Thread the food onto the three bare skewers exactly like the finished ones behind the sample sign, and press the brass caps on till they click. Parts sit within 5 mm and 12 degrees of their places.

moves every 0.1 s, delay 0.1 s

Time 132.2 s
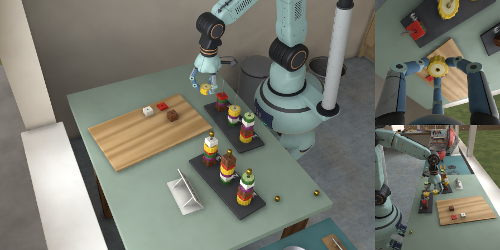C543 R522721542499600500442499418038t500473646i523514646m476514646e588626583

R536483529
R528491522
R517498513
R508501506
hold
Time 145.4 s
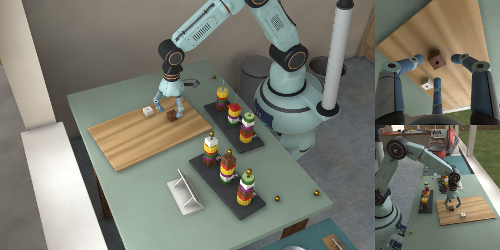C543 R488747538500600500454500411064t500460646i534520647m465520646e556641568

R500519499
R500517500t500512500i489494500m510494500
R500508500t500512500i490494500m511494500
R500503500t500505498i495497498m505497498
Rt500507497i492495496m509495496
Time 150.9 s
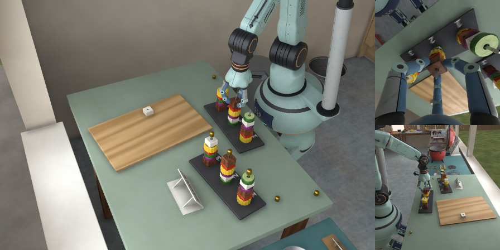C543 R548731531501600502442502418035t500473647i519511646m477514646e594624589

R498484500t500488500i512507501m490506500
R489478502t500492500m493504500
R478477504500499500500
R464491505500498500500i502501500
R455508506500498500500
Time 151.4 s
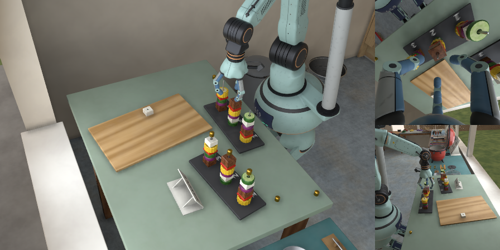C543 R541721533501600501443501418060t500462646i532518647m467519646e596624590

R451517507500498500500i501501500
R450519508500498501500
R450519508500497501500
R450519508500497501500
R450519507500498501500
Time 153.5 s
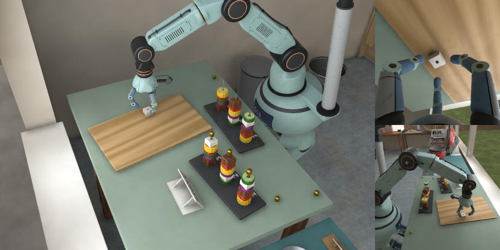C543 R463749545501600500454500411061t500462646i533519646m467519646e540654568

R502517500t500511500i490494500m510494500
R501509500t500511500i490494500m510494500
Rt500504500i496497500m509495500
Rt500499500i496497500m499500500
Rt500503499i498499499m503498499
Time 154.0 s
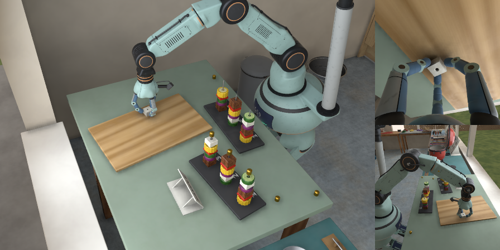C543 R464755545500600500454500411033t500476647i520511647m478513647e539656568

Rt500508497i492496496m507495496
Rt500513496i488493494m513491494
Rt500509497i492495496m509493496
R500497500t500508497i494496497
R501494500
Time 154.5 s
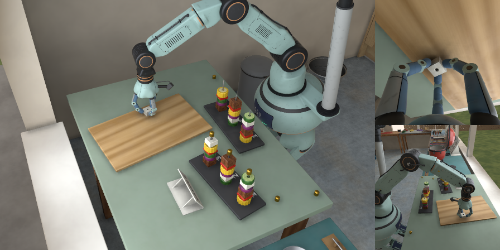C543 R464755545501600500454500411029t500477646i517510645m479513646e539656568

R506492501
R513490502
R525485503500501500500
R536478504500502500500
R541475505500503500500i493495497m509492496
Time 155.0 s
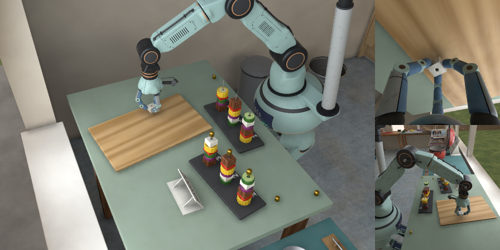C543 R470750546500600500454500411029t500477646i517510645m479513646e545650569

R543474505t500509496i492494496m510491495
R544473505501502499500t500510496i491494495m512490494
R545473505501503499500t500511496i490493495
R544473505500503499500
R543473505500502499500i491494496m512490494
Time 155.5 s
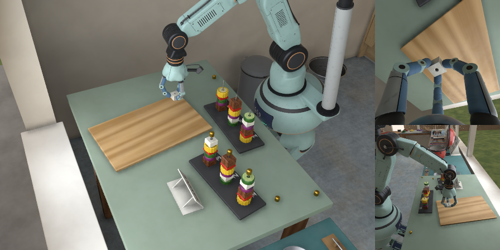C543 R494736548499600500449500414029t500477646i516510645m479513646e566634575

R543474505500502499500
R545473505500503499500
R544474505
R544477505501502499500
R544482505501503499500
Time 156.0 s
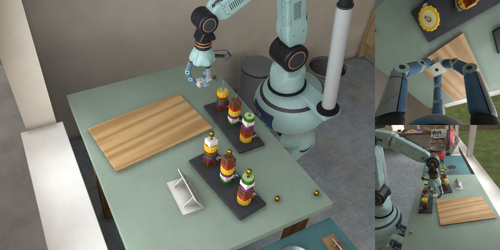C543 R518722551499600500446499416029t500476646i516510645m479513646e591625584

R544487505500503499500
R533494504
R521499502
R509501501t500510496i494495497m510491495
Rt500508497i496496498m508492496
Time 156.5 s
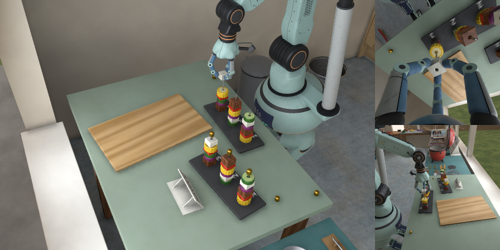C543 R536716553499600500443499418029t500476646i516509645m479513646e607624594

hold
hold
hold
R500503500502502500500
R499507499504504500500
R499510499503503500500
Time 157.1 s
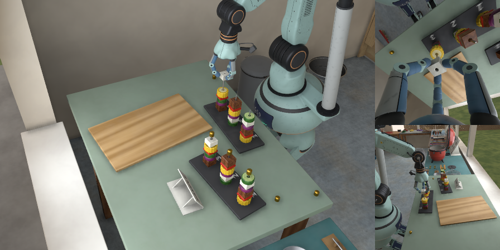C543 R538717553500600501442501419029t500476647i517509646m479513646e607624594

R500512500
R501515501
R500517500
R500522500
R500524500
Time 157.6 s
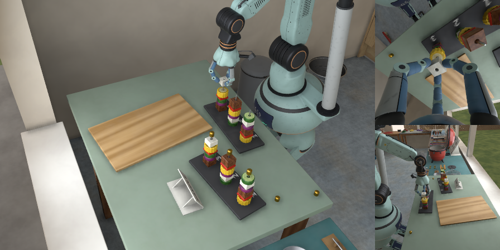C543 R538724553500600504439503421029t500476647i517509646m479513646e603624592

R501515500t500510496m508491496
Ri494495497m509490495
R500500500i495496498m508491496
R500500500t500509496i496497498
Rm507491496
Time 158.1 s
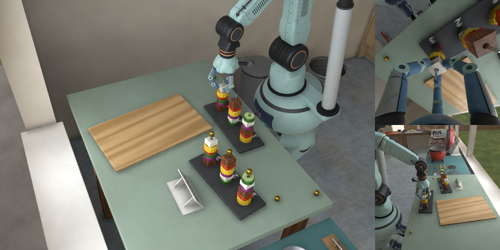C543 R538731553500600504439503421029t500476646i517509646m479512646e600624590

hold
hold
Rt500505498i498498499m504496498
R500499500t500500501i501500500m501500500
Rt500498500i502501500m498501500
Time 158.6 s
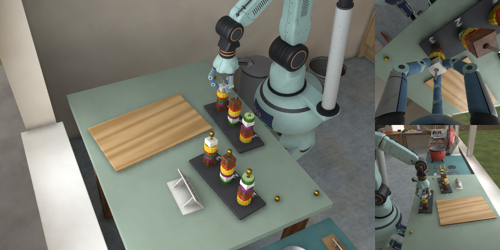C543 R538731553500600504439503421030t500476646i517510646m478513646e600624590

R500498500t500496500i504502500m497502500
R500492500t500490499i512507500m491505500
R499484502t500488500i512507501m490505500
R496473511t500492500m494503500
R492468521t500498500
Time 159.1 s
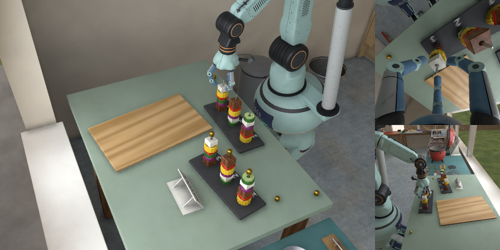C543 R537726554500600504439503420053t500465647i528516646m470518647e602624591

R490484533499500499500
R489504542499499499500i501501500
R490519544500499500500
R492528543500499501500
R495532543
